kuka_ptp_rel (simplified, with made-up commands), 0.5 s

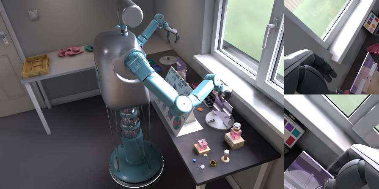R joints 39 43 -37 94 33 -65 35, 561 -299 920, 3 2 -100, 100 -3 3, 0, tips 15 38 123, 21 52 125, 4 53 125. L joints 39 36 7 95 50 -98 -21, 520 390 1060, 0 0 -100, -91 42 0, 29, tips 15 -25 124, 21 -69 125, 4 -69 125. Torso joints 370. Base. Camera -206 -1267 1844, 20 79 -58, 95 -30 -8

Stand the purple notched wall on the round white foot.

R: PTP_REL {A1 -2.30, A2 -0.41, A3 -0.77, A4 2.10, A5 -5.20, A6 0.94, A7 2.65}
R: GRIP(0.4)
L: GRIP(29.3)
